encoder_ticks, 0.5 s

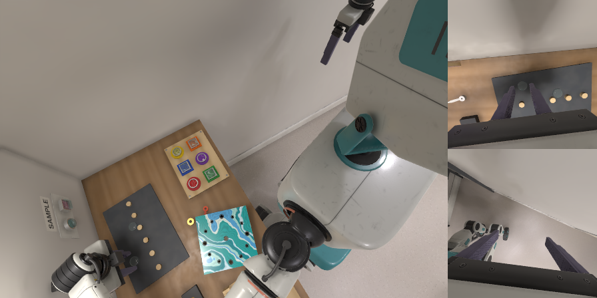R joints 14 108 7 119 -64 100 -150, 308 -404 224, 0 0 -100, 0 -100 0, 128. L joints 83 96 -86 92 -89 87 -107, 337 591 52, 0 0 -100, 98 -22 0, 40. Torso joints 317. Base. Camera 122 301 835, 32 -24 -92, -71 -70 -6
2213,3273,2131,3400,1322,3189,342,128,2991,3137,1075,3092,1034,3041,835,40,317,0,0,2048

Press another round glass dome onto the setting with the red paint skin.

2213,3273,2131,3400,1321,3189,342,128,2962,3132,1051,3088,1034,2988,836,40,317,0,0,2048
